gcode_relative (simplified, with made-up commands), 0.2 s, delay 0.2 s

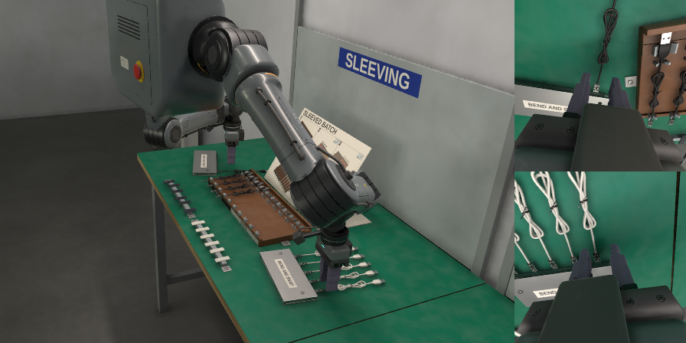R 260 -357 39, 0 0 -100, -30 -95 0, 30. L 426 398 58, 0 0 -100, -48 -88 0, 30. Base. Camera -497 -1113 809, 52 75 -41, 83 -55 4

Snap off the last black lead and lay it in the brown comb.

T2 G91 G1 X9.6 Y-5.6 Z-18.5
